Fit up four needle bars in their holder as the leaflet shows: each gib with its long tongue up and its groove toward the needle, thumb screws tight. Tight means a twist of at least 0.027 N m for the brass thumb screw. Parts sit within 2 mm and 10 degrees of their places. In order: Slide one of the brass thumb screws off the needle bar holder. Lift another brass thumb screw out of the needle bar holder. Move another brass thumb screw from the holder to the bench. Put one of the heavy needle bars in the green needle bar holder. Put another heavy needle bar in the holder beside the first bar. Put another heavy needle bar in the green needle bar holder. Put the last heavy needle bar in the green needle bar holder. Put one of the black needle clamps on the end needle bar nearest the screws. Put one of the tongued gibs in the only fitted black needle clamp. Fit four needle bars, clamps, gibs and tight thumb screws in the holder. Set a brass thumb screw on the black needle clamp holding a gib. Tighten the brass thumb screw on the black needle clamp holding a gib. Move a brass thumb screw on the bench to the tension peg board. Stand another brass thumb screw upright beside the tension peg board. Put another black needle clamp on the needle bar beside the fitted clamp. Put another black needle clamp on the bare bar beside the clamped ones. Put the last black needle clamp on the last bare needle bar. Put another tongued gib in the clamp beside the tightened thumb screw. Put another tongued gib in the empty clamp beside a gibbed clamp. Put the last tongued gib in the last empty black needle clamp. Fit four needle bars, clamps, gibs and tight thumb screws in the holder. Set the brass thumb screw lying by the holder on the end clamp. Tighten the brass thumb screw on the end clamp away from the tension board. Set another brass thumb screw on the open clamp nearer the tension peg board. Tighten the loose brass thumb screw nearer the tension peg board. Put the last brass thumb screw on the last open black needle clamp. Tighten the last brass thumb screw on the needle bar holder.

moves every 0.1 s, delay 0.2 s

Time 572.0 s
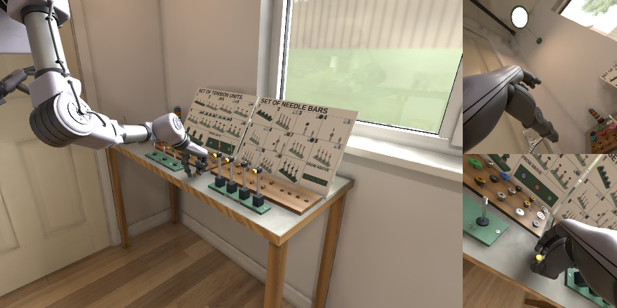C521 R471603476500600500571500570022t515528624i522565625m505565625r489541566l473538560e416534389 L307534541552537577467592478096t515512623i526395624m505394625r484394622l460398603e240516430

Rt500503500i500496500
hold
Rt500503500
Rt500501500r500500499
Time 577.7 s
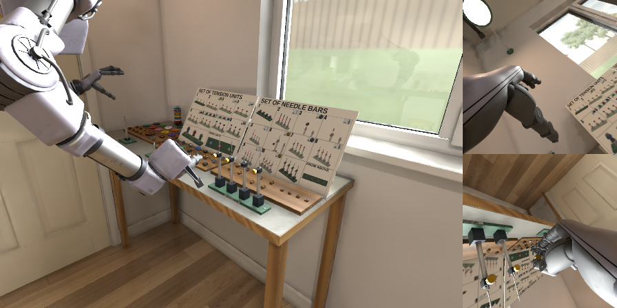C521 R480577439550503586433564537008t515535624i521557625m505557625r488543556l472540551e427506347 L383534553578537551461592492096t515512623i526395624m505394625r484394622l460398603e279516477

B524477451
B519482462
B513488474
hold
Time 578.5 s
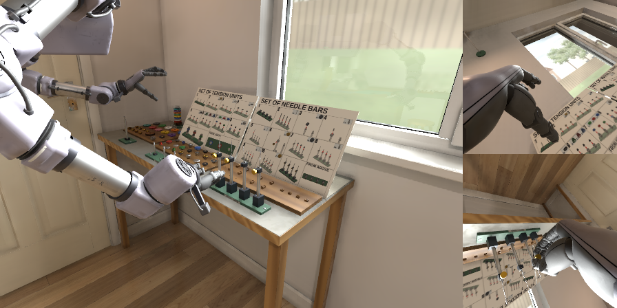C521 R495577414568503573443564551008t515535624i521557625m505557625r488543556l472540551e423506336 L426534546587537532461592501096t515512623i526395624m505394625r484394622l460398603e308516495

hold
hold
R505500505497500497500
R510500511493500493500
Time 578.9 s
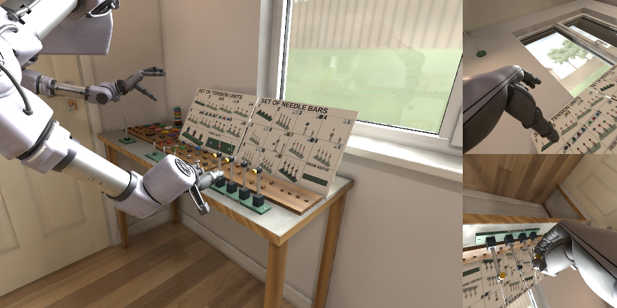C521 R495577414568503573443564551008t515535624i521557625m505557625r488543556l472540551e423506336 L426534547587537532461592501096t515512623i526395624m505394625r484394622l460398603e307516495

R516500519487500487500t501508498i500498500m500495498
R521500524483500483500
R523500525482500481500
R520499521483500483500
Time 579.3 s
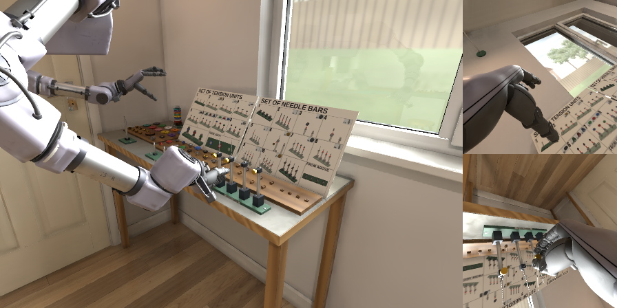C521 R500577419569504573452577541008t515535624i521558625m505558625r488543556l472540551e423509337 L426534546587537532461592501096t515512623i526395624m505394625r484394622l460398603e308516495

R513499513487500488500t500505498m500496498r500500501
R508499507492499492500i500498499l500499501
R503500503496499496500t500504499r500499502
Rl500499502
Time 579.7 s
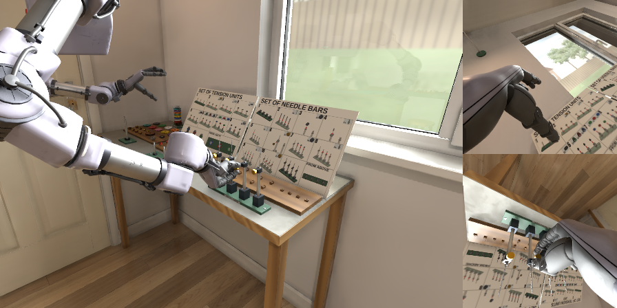C521 R508577427570504571471593523008t516535624i521558625m505558625r488543556l472540551e426515341 L426534547587537532461592501096t515512623i526395624m505394625r484394622l460398603e308516495

Rt500507498i500497499m500496498l500500501
Rt500508497r500501499l500501500
Rm500495498l500501499
hold
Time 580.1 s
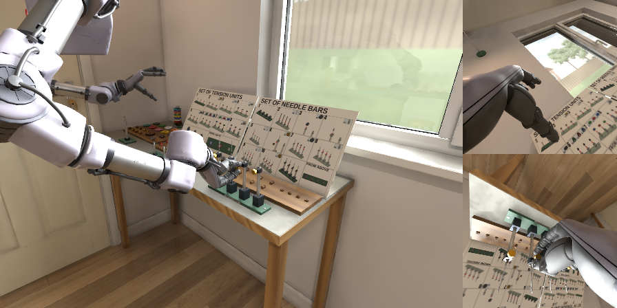C521 R508577427570504572473594521008t516534624i521557625m505557625r488542558l472540553e427516341 L426534547587537532461592501096t515512623i526395624m505394625r484394622l460398603e308516495

Rt500510498i500496499m500494498l500500499
R501500502
R502500503500499500500t500510497r500500499
R503500503t500508497
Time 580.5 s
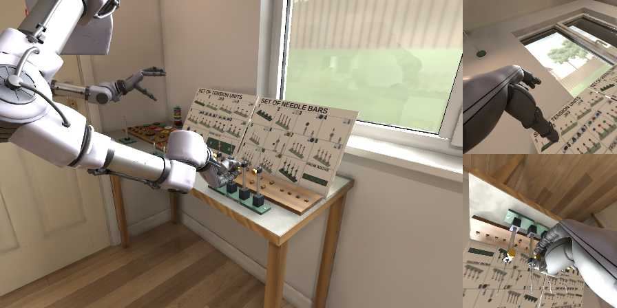C521 R508577427570504572473594521007t515535624i521557625m505557625r488543556l472540551e427516341 L426534547587537532461592501096t515512623i526395624m505394625r484394622l460398603e308516495

R502500503t500506498i500497499m500495498
R501500502t500504499i500498499m500496498r500500501
Rl500499501
Rr500499502
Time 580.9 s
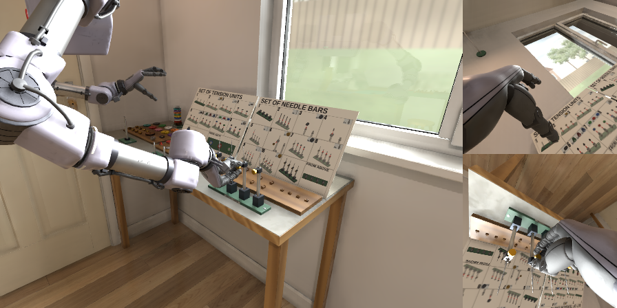C521 R509577428569504572473594521007t515535624i521557625m505558626r488543556l472540551e428517342 L426534547587537532461592501096t515512623i526395624m505394625r484394622l460398603e308516495

hold
Rt500506498l500500501
R501500501
R502500501m500496498
R503500502t500507498m500495498l500500499
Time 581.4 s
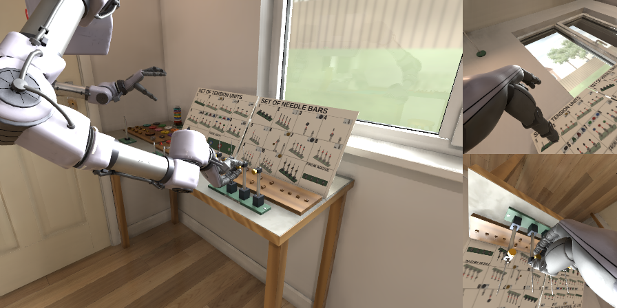C521 R509577428569504572473594521008t515534624i521557625m505557625r488542558l472539552e428517342 L426534547587537532461592501096t515512623i526395624m505394625r484394622l460398603e308516495

R502500502i500497499r500501499
Rt500508498l500501499
Rl500501499
Rr500500499
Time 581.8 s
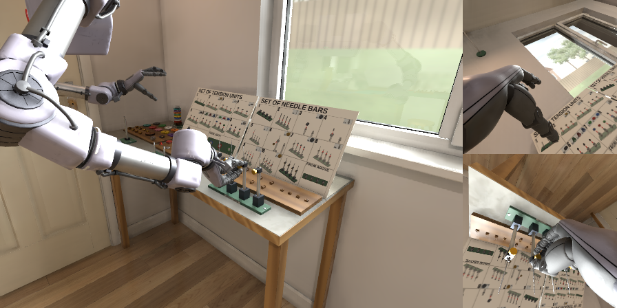C521 R510577429569504572473594521008t515535624i521557625m505557625r488542557l472539552e429518343 L426534547587537532461592501096t515512623i526395624m505394625r484394622l460398603e308516495

hold
R500500500501500502500
R500501500507500508500t500506498
R500501500516500517500i500498500
R500502500527500528500r500500501
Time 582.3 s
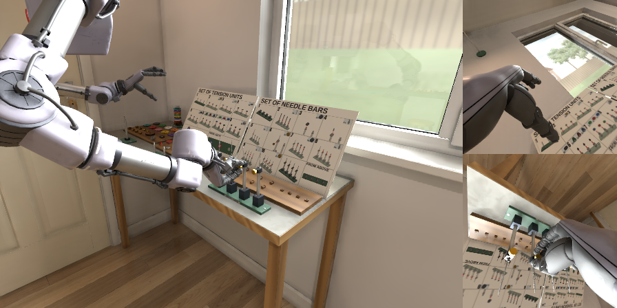C521 R510577429569505572471593522008t515535624i521557625m505558625r488543556l472540551e429518343 L426534547587537532461592501096t515512623i526395624m505394625r484394622l460398603e308516495

R500501500534500535500
R501500501538501538500
R500500501540501540500m500496498l500499501
R499501502539500539500t501505498
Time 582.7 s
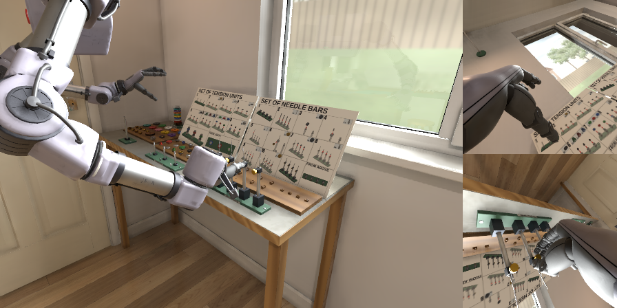C521 R510577429567503574438558554008t515534624i521557625m505557625r488543557l472540551e429523347 L426534546587537532461592501096t515512623i526395624m505394625r484394622l460398603e308516495

R499501502539500539500t501505499i500499499r500499501
R500501502539500540500l500500501
R499500502540500540500t500507498i500498499m500495498
R499500502540500540500t500508498r500500499
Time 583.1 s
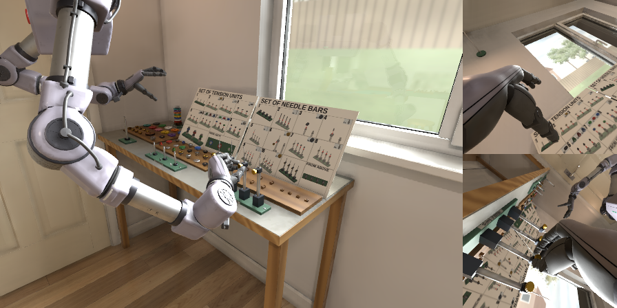C521 R510577429568498574427482566008t515534624i521557625m505557625r488542557l472539552e430536362 L426534546587537532461592501096t515512623i526395624m505394625r484394622l460398603e308516495

R499500502539500540500r500501499l500500499
R499500502538500540500
R499500502539500541500i500497499r500501499
R499500502540500540500
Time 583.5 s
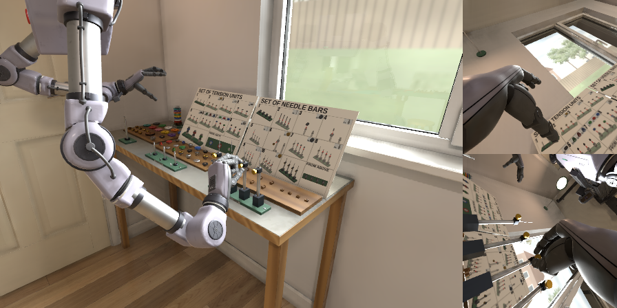C521 R510577429570495571458417535008t515535624i521558625m505558625r488542557l472540552e431546380 L426534547587537532461592501096t515512623i526395624m505394625r484394622l460398603e308516495

R499499502540500540500
R499499501540500540500t500506499i500498500
R498499500539500540500
R499499500539500541500r500499501
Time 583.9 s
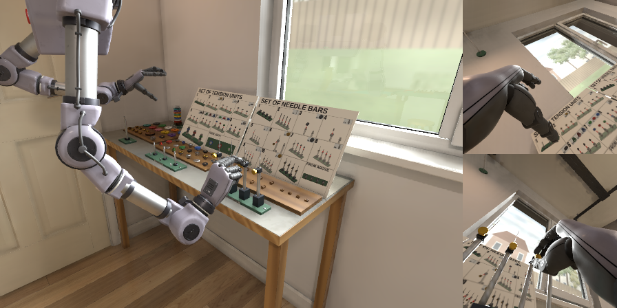C521 R510577430573495569512403480008t515535624i521558625m505558625r488543556l472540552e421549391 L426534547587537532461592501096t515512623i526395624m505394625r484394622l460398603e308516495

R499499500538500540500t500505498m500496498l500500501
R500499500536501538500t500503499i500499500r500499502
R500499499534501536500t500502499m500497499r500499503l500499502
R500499499529500530500t500502499m500498499r500499503l500499503
